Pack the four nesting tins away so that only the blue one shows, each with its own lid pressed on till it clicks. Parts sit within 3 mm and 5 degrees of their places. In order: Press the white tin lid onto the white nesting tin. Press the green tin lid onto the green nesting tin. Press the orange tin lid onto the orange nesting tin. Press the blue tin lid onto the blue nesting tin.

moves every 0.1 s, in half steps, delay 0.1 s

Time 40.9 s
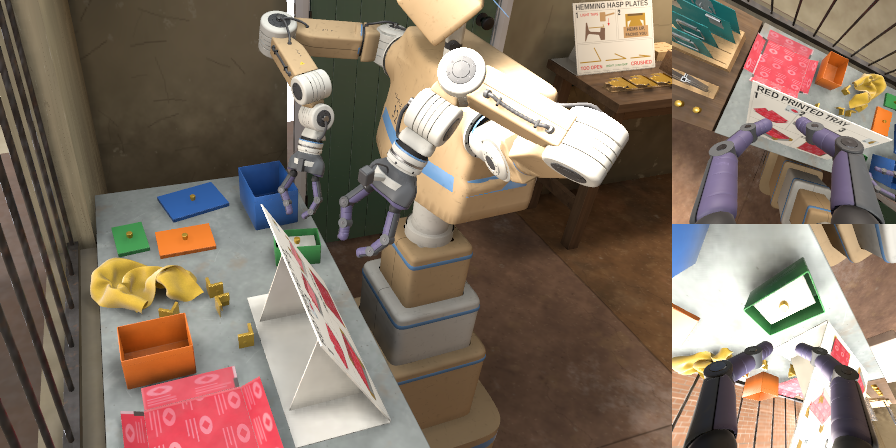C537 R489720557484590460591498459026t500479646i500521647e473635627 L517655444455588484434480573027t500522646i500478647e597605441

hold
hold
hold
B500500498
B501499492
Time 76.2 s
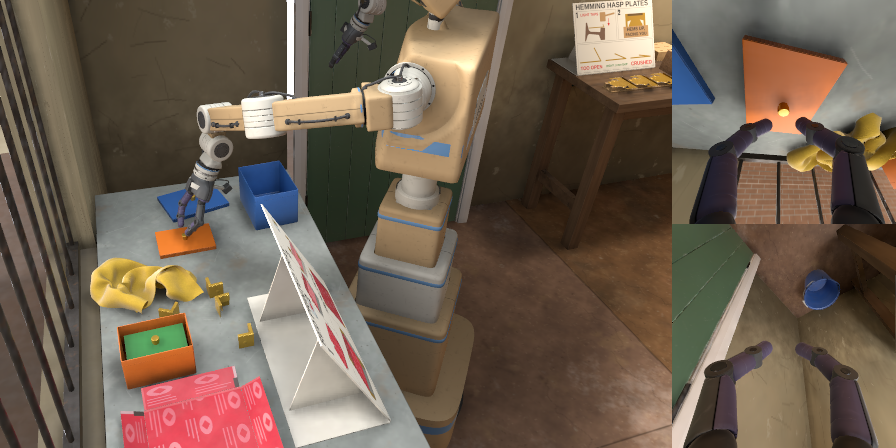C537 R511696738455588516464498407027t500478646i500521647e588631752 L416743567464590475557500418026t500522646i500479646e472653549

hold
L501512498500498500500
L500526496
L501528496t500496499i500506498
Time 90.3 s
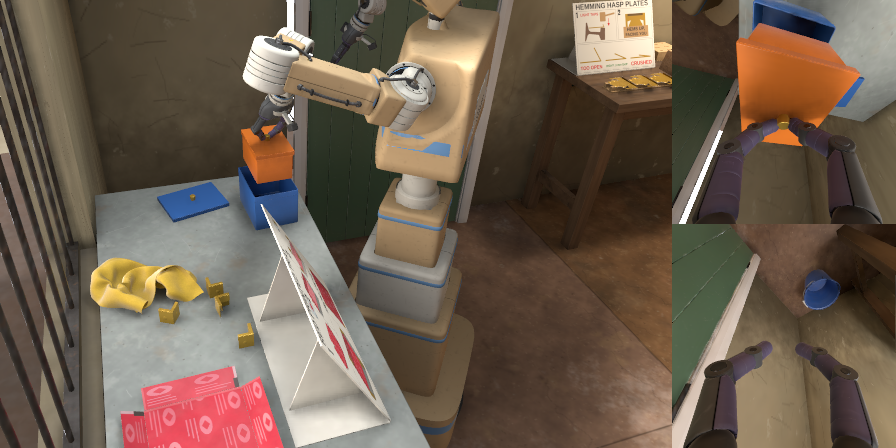C537 R511696738455588516464498407027t500478646i500521647e588630752 L466695606473589536421502438009t500512645i500487646e478617530

hold
L501498498
L501516498498498499500t500477488i500532481
L501536498
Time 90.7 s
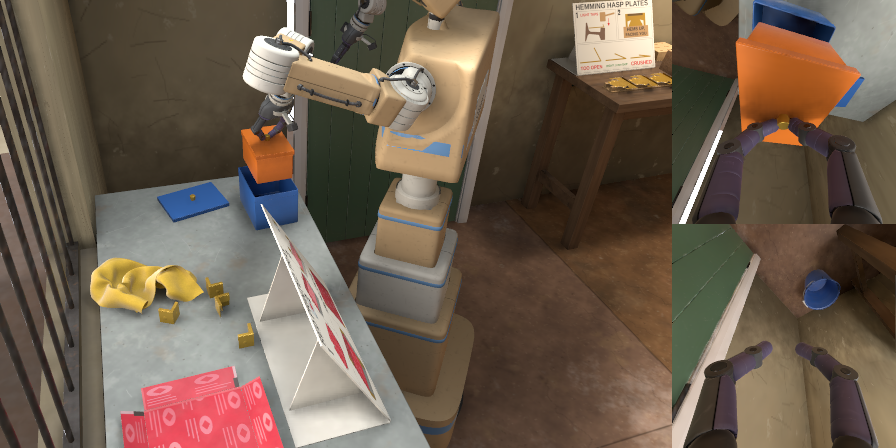C537 R511696738455588516464498407027t500478646i500521647e588630752 L466696606473589536421502438009t500512645i500487646e477617530

L503554499498498499500
L503562497
L503574497
L503582497e486560508
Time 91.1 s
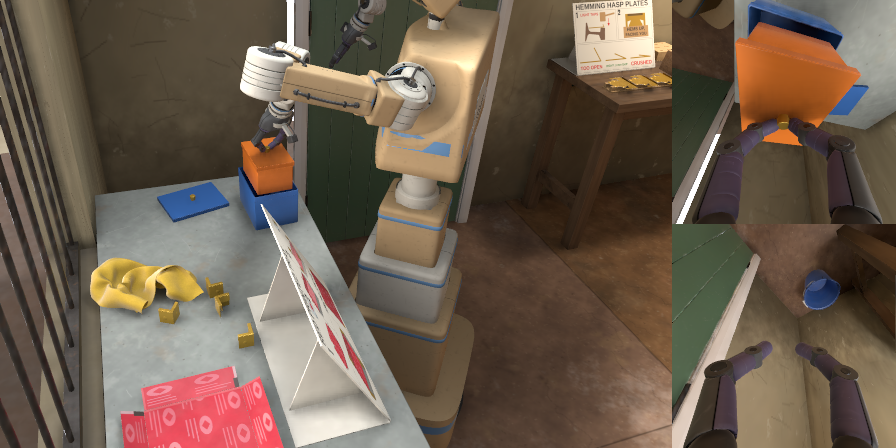C537 R511696738455588516464498407027t500478646i500521647e588630752 L466708606474590535422501437009t500512645i500487646e474627533

L501584496e487562510
L503576497500500500500e493556506
L503552497e494540504
L503532497e497526501
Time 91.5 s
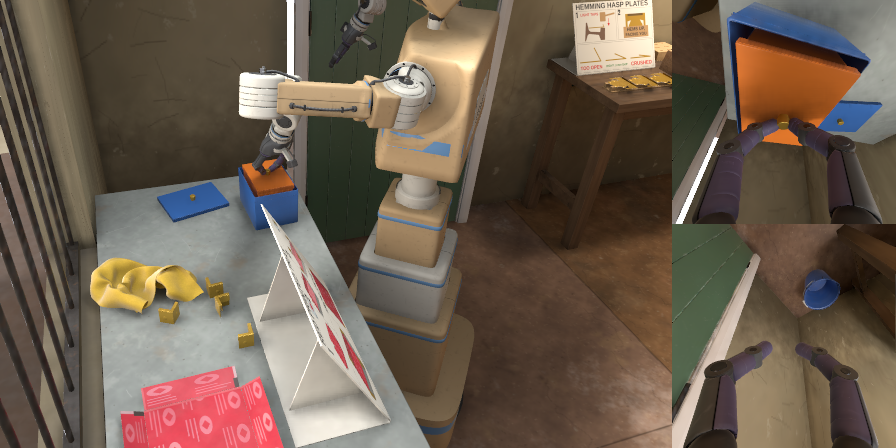C537 R511696738455588516464498407027t500478646i500521647e588630752 L466725606474590534422501437009t500512645i500487646e472638535

L501518498e498516499
L501512496
L503504497
hold
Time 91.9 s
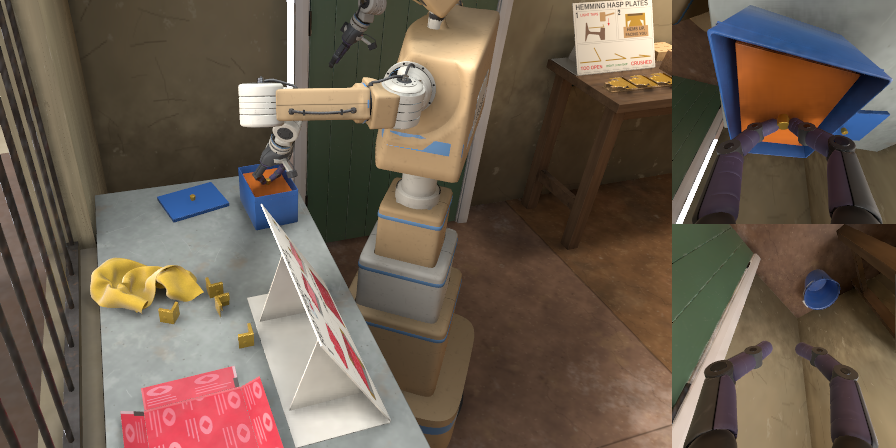C537 R511696738455588516464498407027t500478646i500521647e588630752 L466729606474590535422501437009t500512645i500487646e472640535

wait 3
L503500499t500488495i500518492
L503498499t500501500i500501500
Lt500502500i500498500
Lt500503500i500497500
L501498498
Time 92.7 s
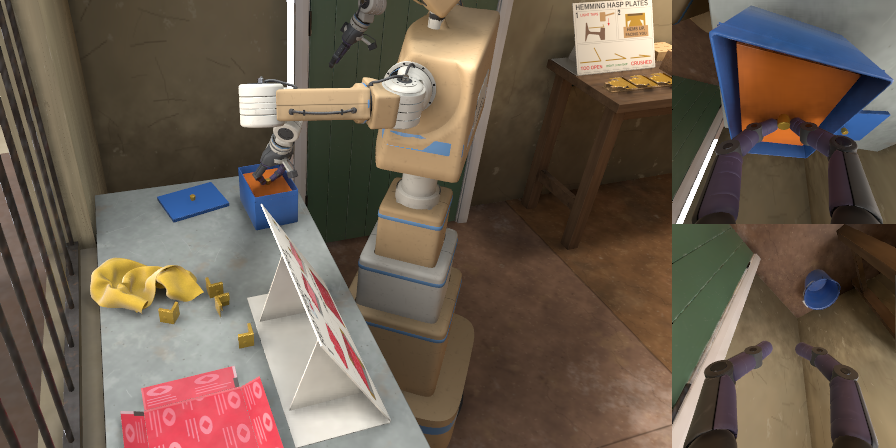C537 R511696738455588516464498407027t500478646i500521647e588630752 L466729606474590535422501437014t500515645i500484646e472640535

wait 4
L501482498
L499464497t500505500i500496500
L489444500
L472438500500502500500t500505501
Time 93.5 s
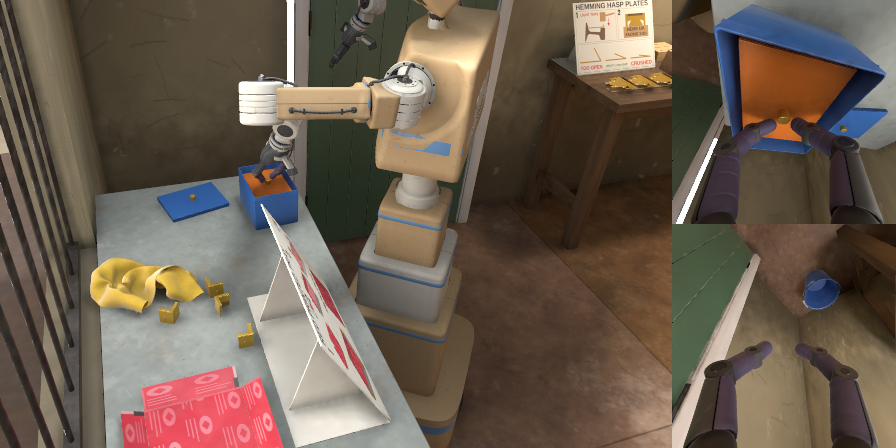C537 R511696738455588516464498407027t500478646i500521647e588630752 L466725606474590535422501437019t500518645i500482646e472636534

L440456504500504500500i500497501
L409476507500506500500
L389492508500506500500e498500510
L388502507499506502500e496504522
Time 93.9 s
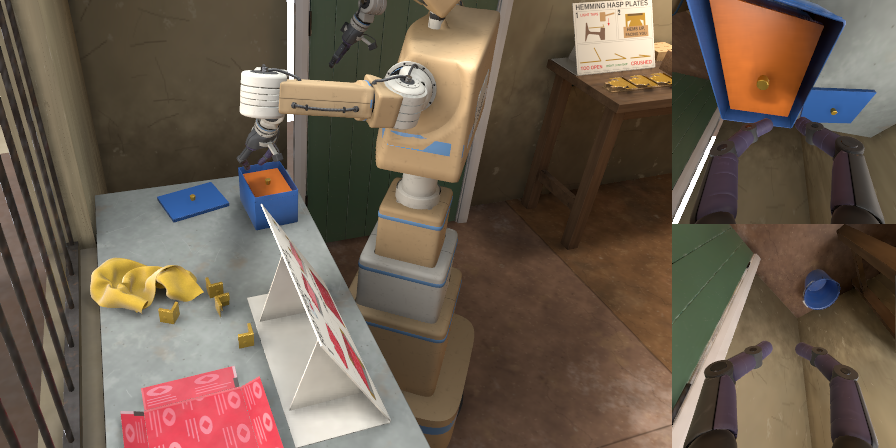C537 R511696738455588516464498407027t500478646i500521647e588630752 L452718607475590535420502440026t500522646i500479647e473633533

L389518508499506502500e492516536
L396534508501506503500
L401552506501504503500
L407566507501504503500
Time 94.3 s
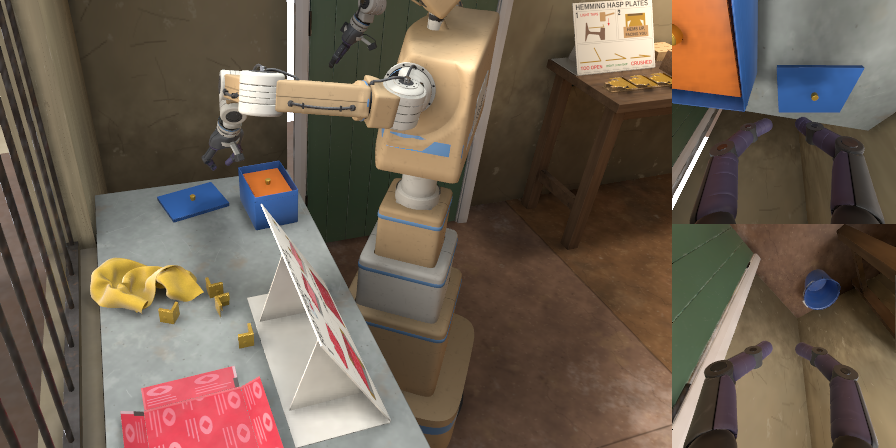C537 R511696738455588516464498407027t500478646i500521647e588631752 L432721609477590536418502443026t500522646i500479647e472636539

L421570505499504504500
L436570505
L463560502500502504500
L485550500
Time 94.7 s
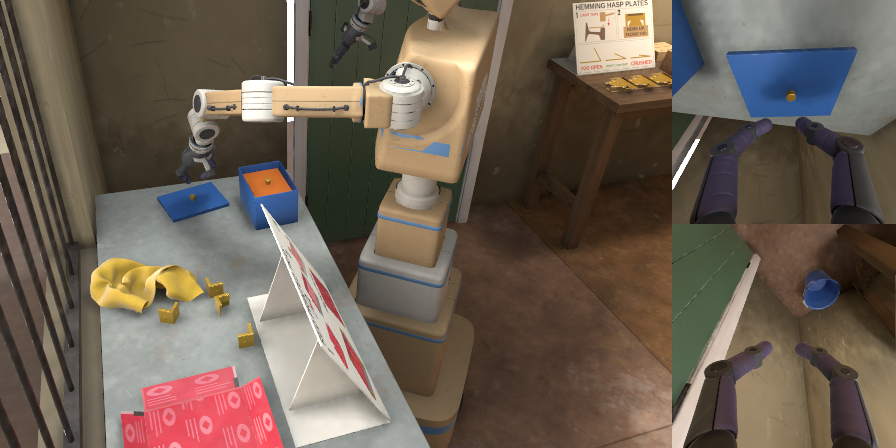C537 R511696738455588516464498407027t500478646i500521647e588631752 L413737611477590536416501446026t500522646i500479647e472651557

L499532497
L503516497
hold
hold
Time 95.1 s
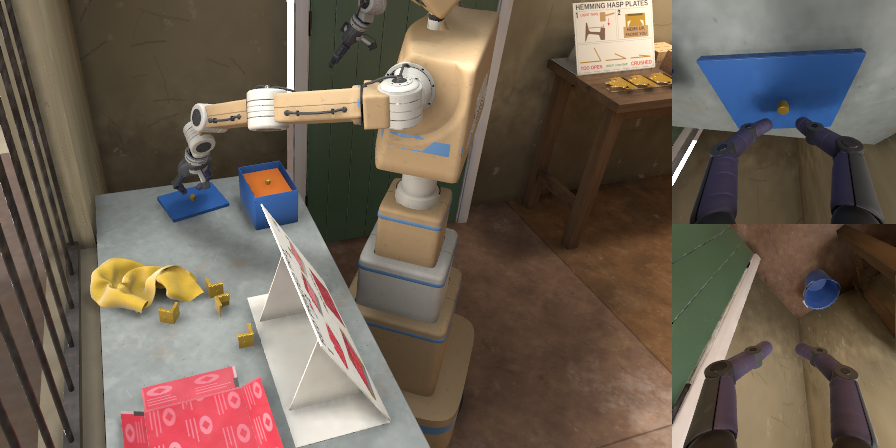C537 R511696738455588516464498407027t500478646i500521647e588631752 L412743611476590537416500446026t500522646i500479647e473655559

hold
L503498497
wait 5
L505496498
hold
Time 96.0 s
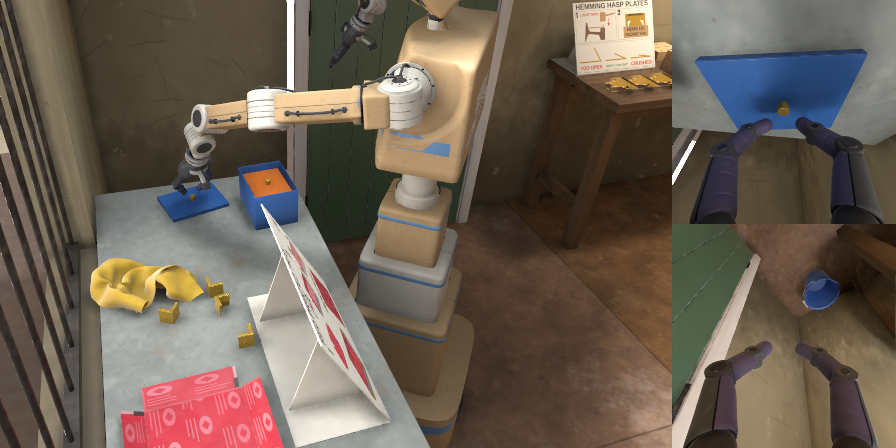C537 R511696738455588516464498407027t500478646i500521647e588631752 L412743611476590537416500446026t500522646i500479647e473655559

hold
hold
L504512495
L506524496t500499500i500502499
L505528498t500496499i500508498
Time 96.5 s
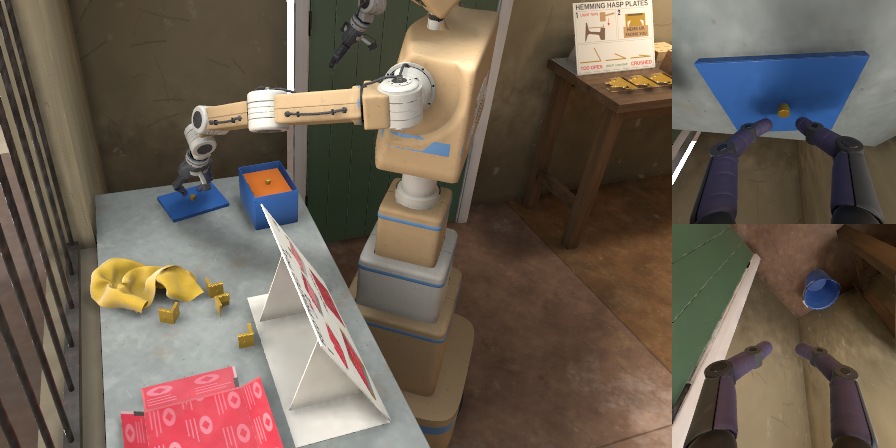C537 R511696738455588516464498407027t500478646i500521647e588631752 L413746611476590537416500446026t500521646i500479647e474657559

L503520497t500499500i500502500
L504512495
Li500497501
L503498497
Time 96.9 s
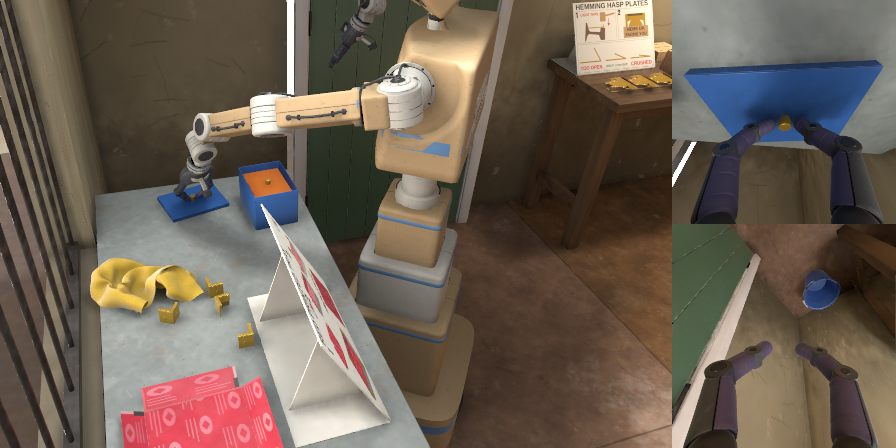C537 R511696738455588516464498407027t500478646i500521647e588631752 L413749611476590537416500446021t500520646i500482646e474659561

Lt500496500i500504500
hold
hold
Lt500496500i500505500
Lt500496500i500505500
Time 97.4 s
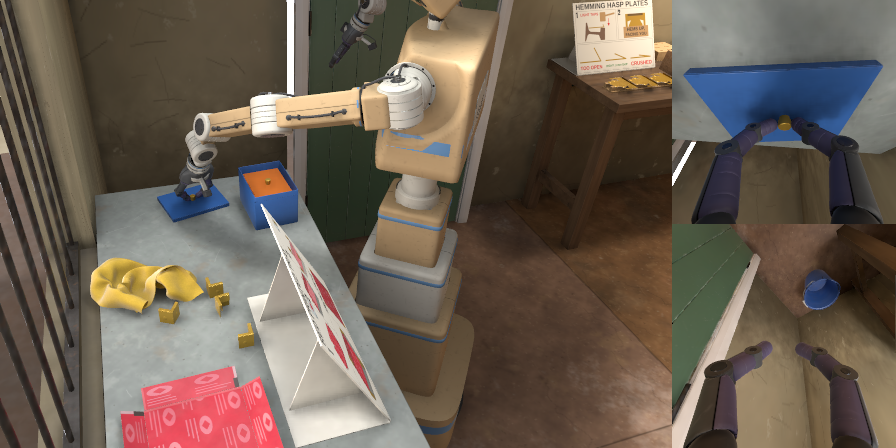C537 R511696738455588516464498407027t500478646i500521647e588631752 L413749611476590537416500446014t500516646i500485647e474659561

Lt500501500i500505500
Lt500496498i500507497
Lt500486494i500520491
Lt500477489i500530483
Li500530483
Lt500477488i500532480
Lt500483492i500525487
Lt500489496i500516493
Lt500490496i500514494
hold
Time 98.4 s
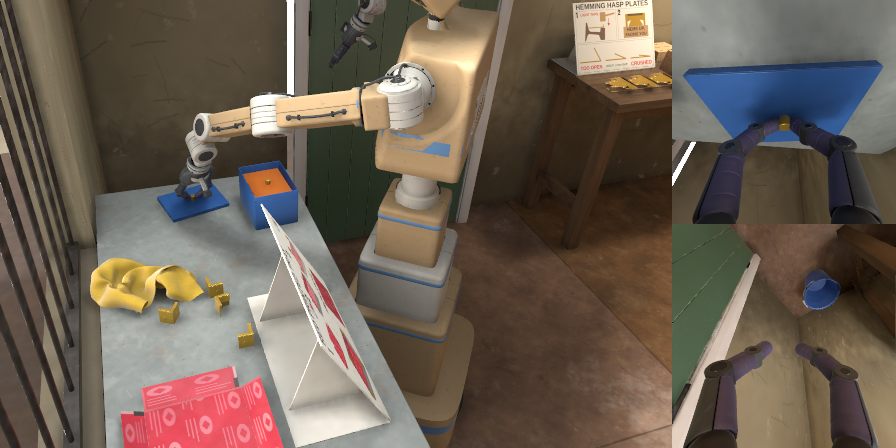C537 R511696738455588516464498407027t500478646i500521647e588631752 L413749611476590537416500446010t500514645i500488646e474659561

L503496497t500486494i500520490
L503482497t500490496i500515493
L503462497
L502436501500494500500t500489495i500517492
L502420507500486500500
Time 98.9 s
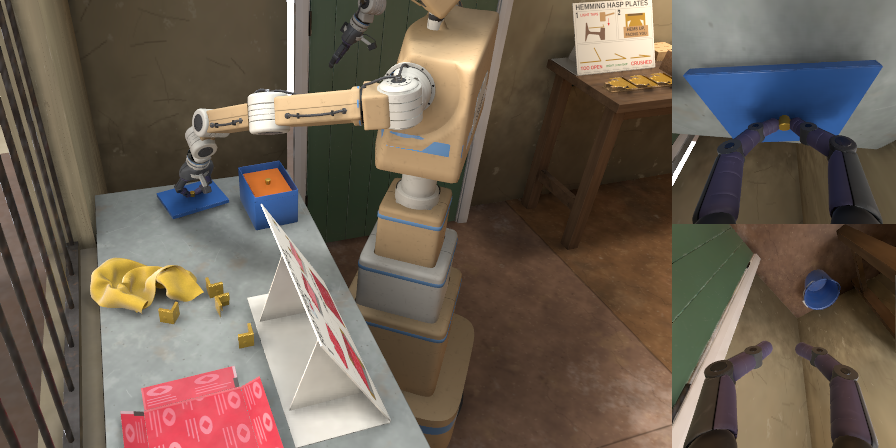C537 R511696738455588516464498407027t500478646i500521647e588631752 L412742612475590536417500444010t500514645i500488646e473654558

L502420518500470500500t500486494i500520490
L502428527501454498500t500484493i500524488
L510438530501444498500t500482491i500527486e504464534
L519440527500438500500t500479489i500530483e506462539
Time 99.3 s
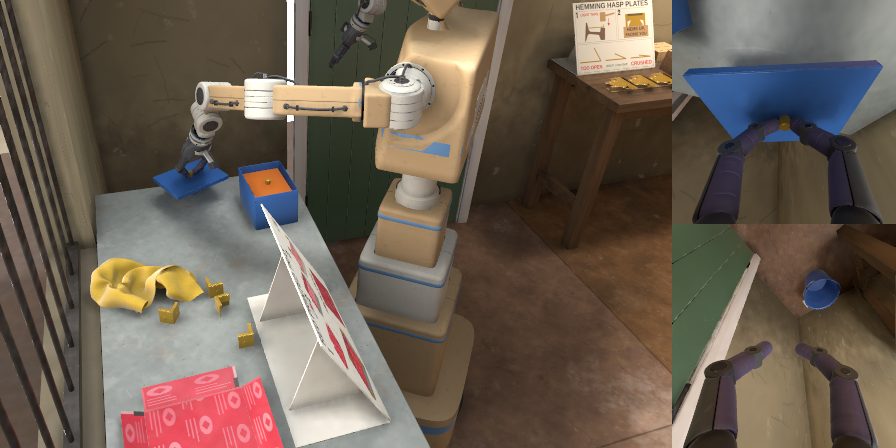C537 R511696738455588516464498407027t500478646i500521647e588631752 L413728616467590528436500423009t500514645i500488646e472645559

L534442518500438500500t500477488i500532481
L550444509500438500500
L570450497498438499500
L587460487499438497500t500478489
